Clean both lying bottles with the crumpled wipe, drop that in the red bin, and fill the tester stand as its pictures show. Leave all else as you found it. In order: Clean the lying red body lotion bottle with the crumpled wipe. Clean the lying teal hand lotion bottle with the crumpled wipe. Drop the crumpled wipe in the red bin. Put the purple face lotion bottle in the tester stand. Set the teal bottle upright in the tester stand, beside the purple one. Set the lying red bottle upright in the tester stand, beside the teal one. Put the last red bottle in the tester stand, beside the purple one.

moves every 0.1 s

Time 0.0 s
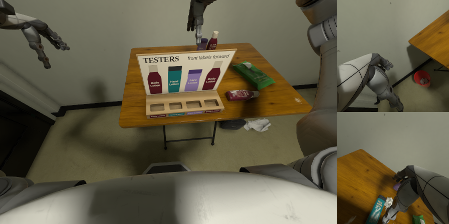C557 R523551374500600500492500600104t509490633i525612635m507613635r489613631e605529328 L393560353500600500508500400104t509510633i525388635m506387635r489387631e350560269

R501499499 L501499499
R501498499 L501497499
R501494499e499496501 L501494499e501496502
R501489499e499491501 L500489499e501490501
R501483499e500485501 L500483499e500485501
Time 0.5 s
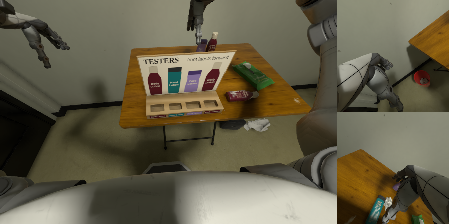C557 R523551374500600500492500600104t509490633i525612635m507613635r489613631e604529328 L393560353500600500508500400104t509510633i525388635m506387635r489387631e350561269

R501480499e500481500 L501479499e501481501
R501475499e499477500 L501474499e501477502
R501471499e498475501 L501470499e501474503
R501471499e498476501 L501471499e501475503
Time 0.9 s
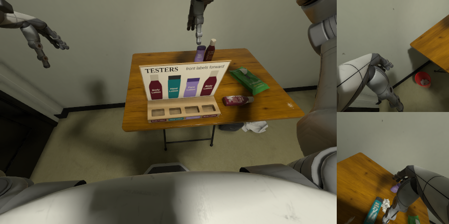C557 R523550374500600500492500600104t509490633i525612635m507613635r489613631e604528328 L393559353500600500508500400104t509510633i525388635m506387635r489387631e350560270

R501473499e499476501 L501473499e501476503
R501475499e499476500 L501474499e501477502
R501477499e499478500 L501476499e501478502
R501479499e499481501 L501479499e501480501
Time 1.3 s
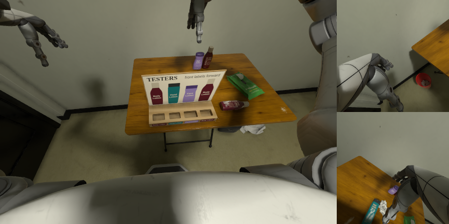C557 R523549374500600500492500600104t509490633i525612635m507613635r489613631e604528328 L393558353500600500508500400104t509510633i525388635m506387635r489387631e350559270

R501478499e499480501 L501478499e501480501
R501477499e499478501 L501476499e501478501
R501476498e500477500 L501475498e501477501
R501476498e499478501 L501476498e501477501
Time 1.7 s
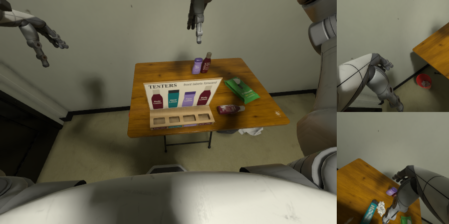C557 R523550374500600500492500600104t509490633i525612635m507613635r489613631e604527328 L393559353500600500508500400104t509510633i525388635m506387635r489387631e350558270

R501474499e499477501 L501474499e501477502
R501476499e499477501 L501475499e501477502
R501475499e499477500 L501475499e501476502
R501479499e499480501 L501478499e501480502
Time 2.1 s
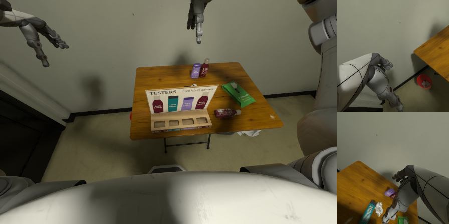C557 R523549374500600500492500600104t509490633i525612635m507613635r489613631e604528328 L393559352500600500508500400104t509510633i525388635m506387635r489387631e350559270

R501478499e499480501 L501478499e501480502
R501477499e499479501 L501477499e501479502
R501477499e499479501 L501477499e501478502
R501477498e499478501 L501476499e501478502
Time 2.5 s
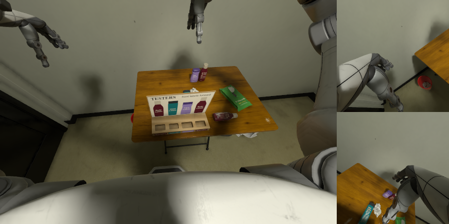C557 R523549374500600500492500600104t509490633i525612635m507613635r489613631e604528328 L393559352500600500508500400104t509510633i525388635m506387635r489387631e350559270

R501479498e500479501 L501478499e501479501
R501483499e500482501 L501483498e500482500
R501488499e500488501 L501488498e500488500
hold
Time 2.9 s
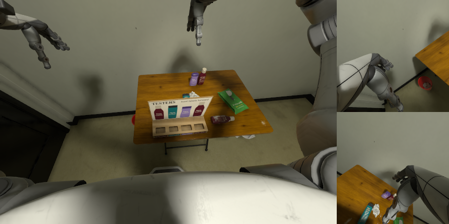C557 R523551374500600500492500600104t509490633i525612635m507613635r489613631e605529328 L393561352500600500508500400104t509510633i525388635m506387635r489387631e350560269

R501497499
L501498500
hold
hold
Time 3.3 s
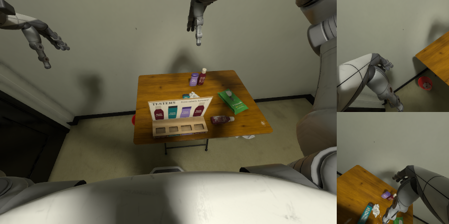C557 R523551374500600500492500600104t509490633i525612635m507613635r489613631e605529328 L393560353500600500508500400104t509510633i525388635m506387635r489387631e350560269

hold
B500498505
B499495516
B497490530
B496485544
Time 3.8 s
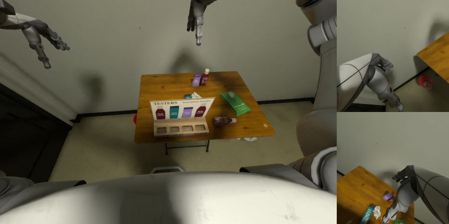C557 R523551374500600500492500600104t509490633i525612635m507613635r489613631e605529327 L393561352500600500508500400104t509510633i525388635m506387635r489387631e350560269

L501498497 B495481556
B495477567
B494475573
B494474578
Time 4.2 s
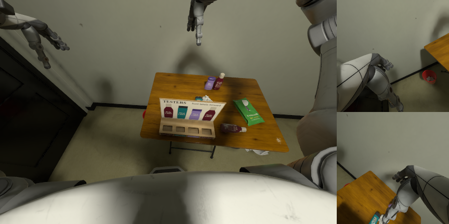C557 R523551374500600500492500600104t509490633i525612635m507613635r489613631e605529328 L393560352500600500508500400104t509510633i525388635m506387635r489387631e350560269

B494474578
B494474576
B495476571
B495479563
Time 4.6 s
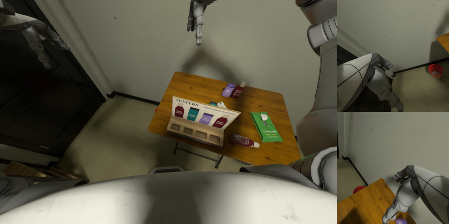C557 R523551374500600500492500600104t509490633i525612635m507613635r489613631e605529328 L393560352500600500508500400104t509510633i525388635m506387635r489387631e350560269

B496483552
B497487539
B498492525
hold
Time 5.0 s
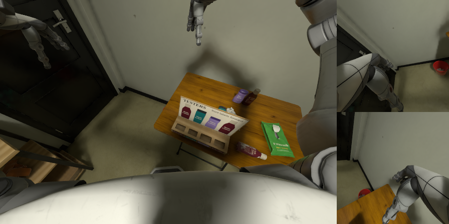C557 R523551374500600500492500600104t509490633i525612635m507613635r489613631e604529328 L393560353500600500508500400104t509510633i525388635m506387635r489387631e350560269

hold
hold
hold
hold
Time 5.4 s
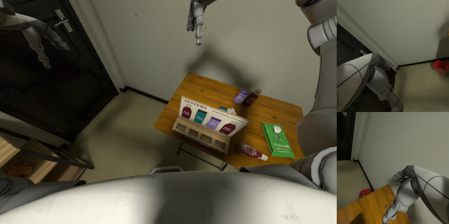C557 R523551374500600500492500600104t509490633i525612635m507613635r489613631e605529328 L393560352500600500508500400104t509510633i525388635m506387635r489387631e350560269

R503500498
R509508496t501503501i500496501m500496500r500496500
R517517494t501507501i500493501m500493500r500493500
R527528492t502510501i500491500m500490500r500490500
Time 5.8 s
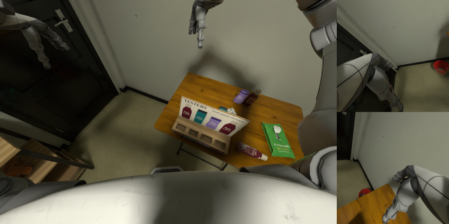C557 R526555373500600500492500600099t509493634i525608636m506609635r489609631e608531326 L393560352500600500508500400104t509510633i525388635m506387635r489387631e350560269

R534534490t502510500i500491499m500490500r500490500
R538539489t501509499i500490499m500489500r500489500
R539540488500501499500t501509500i500490500m500489500r500490500
R539540488t502509500i500490500m500489500r500489500
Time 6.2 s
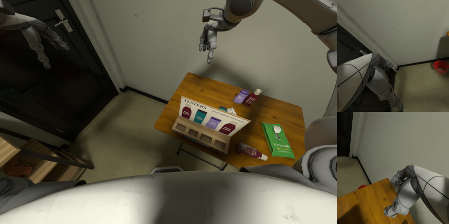C557 R540570369501600500493500600073t511506634i525595635m506595635r489595631e622538316 L393560352500600500508500400104t509510633i525388635m506387635r489387631e350560269

R538540489t502510500i500490500m500489500r500489500
R538540489t502510500i500489500m500489500r500489500
R538540488t502510500i500489500m500489500r500489500
R538540488t502510500i500489500m500489500r500490500
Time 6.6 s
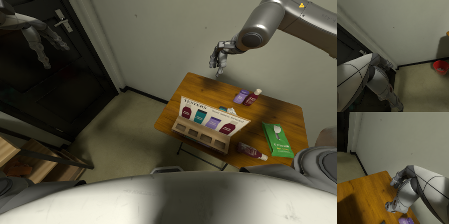C557 R555587365501600500493500600047t513518634i525581635m506581635r489581631e635543301 L393560352500600500508500400104t509510633i525388635m506387635r489387631e350560269

R539540488t502509500i500495500m500495500r500495500
R538540489t500503500i500496500m500496500r500496500
R538541489500501499500t500503500
R538541488
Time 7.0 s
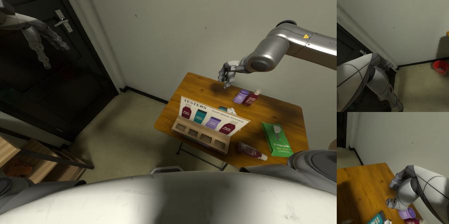C557 R571604361502600500493500600033t514525634i525574635m506574635r489575631e644544286 L393560353500600500508500400104t509510633i525388635m506387635r489387631e350560269

R538541488t501510498i500494499m500497499
R538540489t500501500i500500501m500501500
R538540489i500501500m500501500
R538540488500502499500
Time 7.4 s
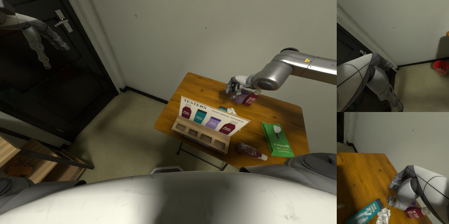C557 R586621357502600500493500600028t515529634i525573636m506574635r489574631e648543275 L393560353500600500508500400104t509510633i525388635m506387635r489387631e350560269

R536540488500503497500
R531538490500504496500
R525536492500505496500
R516529495500504497500
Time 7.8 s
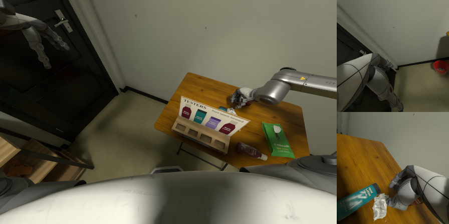C557 R600637353506600499499501600030t515528634i525573635m506574635r489574631e650546271 L393560353500600500508500400104t509510633i525388635m506387635r489387631e350560270

R508522496500502497500
R502511498
hold
hold
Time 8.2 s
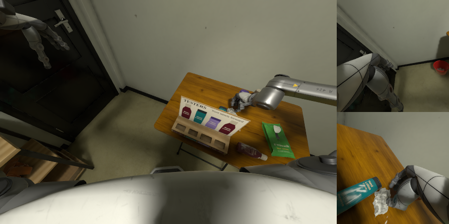C557 R602643352509600499501501600030t515528634i525573635m506574635r489574631e650549271 L393560353500600500508500400104t509510633i525388635m506387635r489387631e350560269

hold
R500499499
hold
hold
R500498498
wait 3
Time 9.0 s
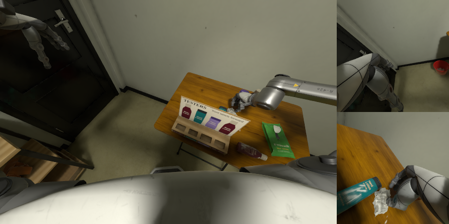C557 R602643352509600499500501600030t515528634i525573635m506574635r489574631e650549271 L393560353500600500508500400104t509510633i525388635m506387635r489387631e350560270

R500506500
R500513500
R500521499
R500525499
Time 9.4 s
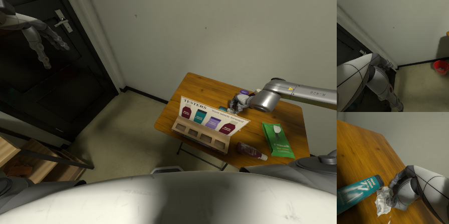C557 R602648352509600499500501600030t515528634i525573635m506574635r489574631e650552272 L393560353500600500508500400104t509510633i525388635m506387635r489387631e350560270

R501524498
R500517499
R500509499
hold
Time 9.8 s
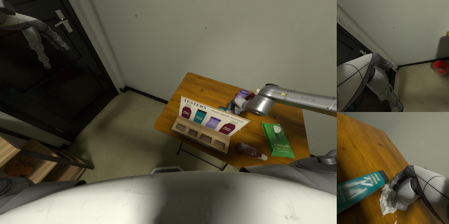C557 R602656352508600499501501600030t515528634i525573635m506574635r489574631e649558273 L393560353500600500508500400104t509510633i525388635m506387635r489387631e350560269

hold
hold
Rt500503500i500498500m500497500r500496500
Rt501505500i500496500m500495500r500495500
Rr500495500
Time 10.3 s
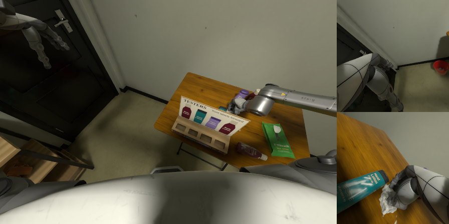C557 R602656352509600499500501600023t515531634i525571635m506570635r489570631e649558273 L393560353500600500508500400104t509510633i525388635m506387635r489387631e350560269

Rt501504500i500496500m500495500r500495500
Rt501503500i500496500m500495500r500495500
Rt501503500i500496500m500495500r500495500
Rt501503500i500496500m500495500r500495500
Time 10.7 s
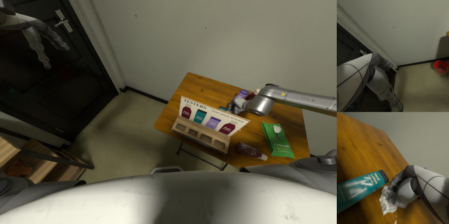C557 R602656352509600499500501600014t516535634i525566635m506564635r489564631e649558273 L393560353500600500508500400104t509510633i525388635m506387635r489387631e350560269

Rt501504500i500496500m500495500r500495500
Ri500496500m500495500r500495500
Rt501504500i500495500m500495500r500495500
Rt501504500i500495500m500495500r500495500
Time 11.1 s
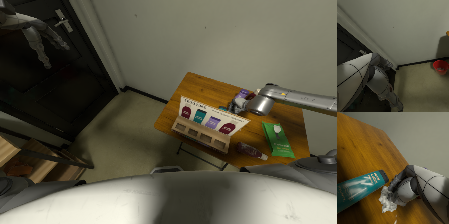C557 R602656352509600499500501600004t517539634i525561635m506558636r489558632e649558273 L393560353500600500508500400104t509510633i525388635m506387635r489387631e350560270

Ri500495500m500495500r500494500
Rt501504500i500495500m500495500r500494500
Ri500495500m500495500
Rt501504500i500494499
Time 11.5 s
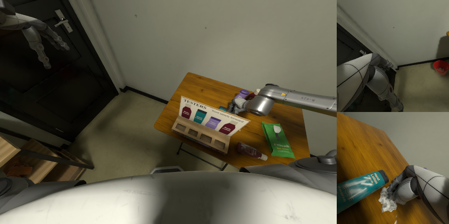C557 R602656352509600499500501600000t517541635i525556636m507554636r489551632e649558273 L393560353500600500508500400104t509510633i525388635m506387635r489387631e350560270

Rt501505500
hold
Rt501509497i498495498m500495497
Rt502516494i497491496m499493496
Rt502521492i496487495m499492495
R500495499t502521492m499492496
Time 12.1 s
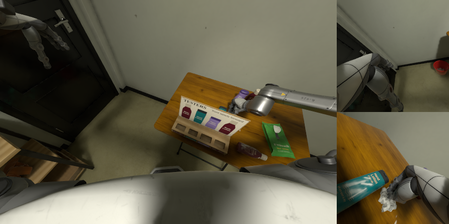C557 R602656352509600499500501600000t517542635i525555636m506553636r489551632e649558273 L393560353500600500508500400104t509510633i525388635m506387635r489387631e350560270

R500489499t502520492
R500479498t502521492
R500470497t502521492
R500463492500498501500t502521492
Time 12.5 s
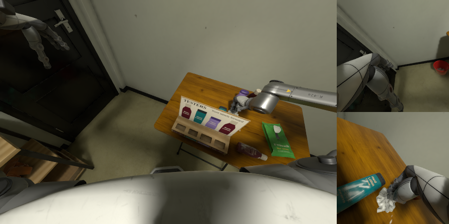C557 R602648352509600499500501600000t517541635i525554636m506552636r489551632e650553271 L393560353500600500508500400104t509510633i525388635m506387635r489387631e350560269

R500459485500495502500t502521492
R497463475500492503500t502521492
R492471464500491505500t502521492
R489481455499490506500t502521492
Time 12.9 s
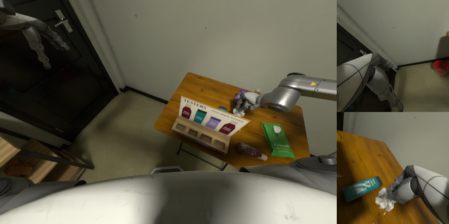C557 R601634343505600501491500600000t517541635i525554636m506552636r489551632e651536263 L393560353500600500508500400104t509510633i525388635m506387635r489387631e350560269

R490488450499488506500t502521492
R495495447499486505500t502521492
R503501446499484503500t502521492
R510506445499483502500t502521492
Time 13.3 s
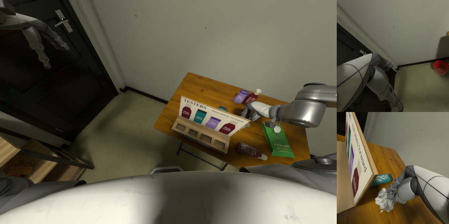C557 R599631323499600500472500596000t517541635i525554636m506552636r489551632e648519254 L393560353500600500508500400104t509510633i525388635m506387635r489387631e350560270

R515509445499481501500t502521492
R516510445499481501500t502521492
R517510445499481500500t502521492
R515512449500483500500t502521492
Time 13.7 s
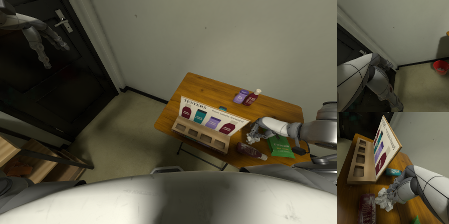C557 R605634302498600500449500586000t517541635i525554636m506552636r489551632e644508249 L393560353500600500508500400104t509510633i525388635m506387635r489387631e350561270

R513516457499486500500t502521492
R508521471499490500500t502521492
R504525484t502521492
R502524493499498500500t502521492
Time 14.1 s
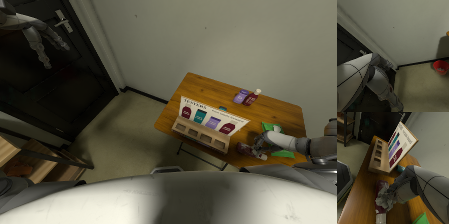C557 R609642290499600499437500577000t517541635i525554636m506552636r489551632e646512249 L393560353500600500508500400104t509510633i525388635m506387635r489387631e350561270

R500520496t502521492
R499513498t502521492
R499505499t502521492
Rt502521492
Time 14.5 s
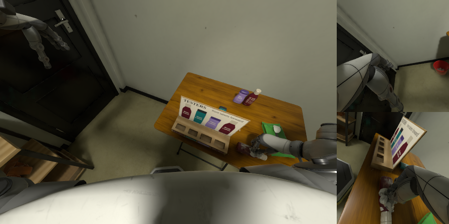C557 R609648289498600498436500577000t517541635i525554636m506552636r489551632e648517251 L393560353500600500508500400104t509510633i525388635m506387635r489387631e350561270

Rt502521492
Rt502521492
Rt502521492
R492500501t502521492
R481501505t502521492
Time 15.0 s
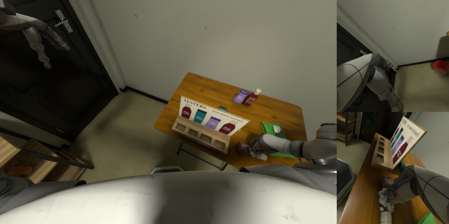C557 R609648290499600498436500577000t517541635i525554636m506552636r489551632e648518251 L393560353500600500508500400104t509510633i525388635m506387635r489387631e350561270

R473501508t502521492
R470501508t502521492
R484501502t502521492
R506501493t502521492
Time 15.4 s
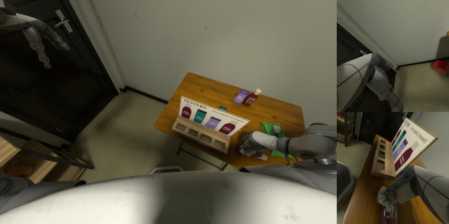C557 R599648293499600498436501577000t517541635i525554636m506552636r489551632e649522252 L393560353500600500508500400104t509510633i525388635m506387635r489387631e350561270

R522501486t502521492
R527501484t502521492
R515501491t502521492
R495502504t502521492
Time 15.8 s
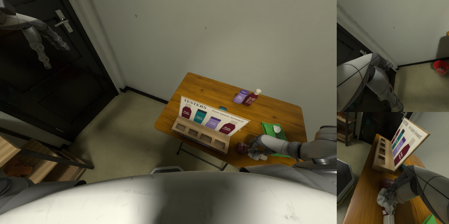C557 R607648289498600499436500577000t517541635i525554636m506552636r489551632e648518251 L393560353500600500508500400104t509510633i525388635m506387635r489387631e350561270

R481502514500500500500t502521492
R476501518t502521492
R488501512t502521493
R509500501t502521492
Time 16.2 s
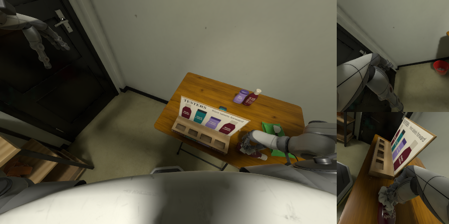C557 R600648294498600498436500577000t517541635i525554636m506552636r489551632e649522252 L393560353500600500508500400104t509510633i525388635m506387635r489387631e350561270

R525500492t502521492
R530501489t502521492
R517501495t502521492
R495501504t502521492
